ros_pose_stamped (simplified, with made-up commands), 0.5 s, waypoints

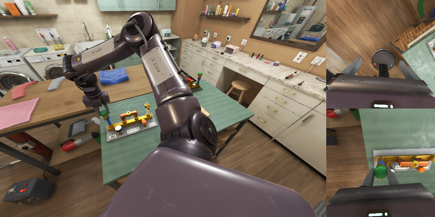R 544 -373 170, 0 0 -100, -71 -71 0, 35. L 470 100 334, 0 0 -100, 0 -100 0, 110. Base. Head -70 44. Camera 84 -80 614, 24 -68 -69, -94 -34 0
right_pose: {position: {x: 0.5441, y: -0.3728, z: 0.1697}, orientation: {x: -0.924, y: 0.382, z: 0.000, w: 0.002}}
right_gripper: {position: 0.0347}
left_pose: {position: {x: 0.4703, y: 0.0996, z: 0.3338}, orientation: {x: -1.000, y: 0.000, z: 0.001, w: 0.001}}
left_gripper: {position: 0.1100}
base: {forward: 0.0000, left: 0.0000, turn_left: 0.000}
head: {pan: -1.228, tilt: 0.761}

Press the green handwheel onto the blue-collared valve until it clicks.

right_pose: {position: {x: 0.5409, y: -0.3717, z: 0.1595}, orientation: {x: -0.924, y: 0.382, z: 0.000, w: 0.002}}
right_gripper: {position: 0.0556}
left_pose: {position: {x: 0.4700, y: 0.0997, z: 0.3338}, orientation: {x: -1.000, y: 0.000, z: 0.000, w: 0.000}}
base: {forward: 0.0002, left: 0.0005, turn_left: 0.000}
